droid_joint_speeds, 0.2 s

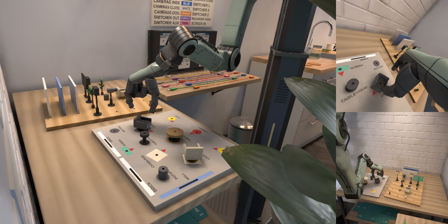R joints -70 13 98 -37 -97 65, 365 447 99, 2 0 -100, 100 -6 2, 41, tips 19 15 149, 19 97 150, 8 54 83, -13 48 74. Torso joints 763. Base. Camera 60 1111 397, 27 -88 -40, -95 -32 5

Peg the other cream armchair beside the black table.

[0.33, -0.08, 0.22, 0.00, -0.12, -0.09, 0.65, 0.000, 0.000, 0.000, 0.000, -0.006, 0.000, 0.000, -0.005, 0.017, 0.000, 0.004, 0.008, 0.000, 0.000, 0.000, 0.00]
